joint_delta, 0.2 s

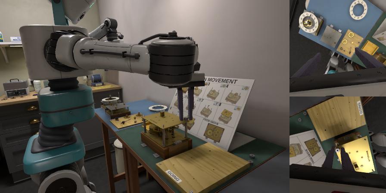R joints 72 62 -68 110 84 -98 166, 426 -303 134, 0 0 -100, -87 49 0, 23. L joints 118 57 -87 117 -63 106 -78, 353 239 317, 0 0 -100, 61 -79 0, 128. Torso joints 391. Base. Camera 1 -772 357, 46 86 -21, 87 -49 -7

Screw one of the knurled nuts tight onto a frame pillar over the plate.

R500500501497503499498500
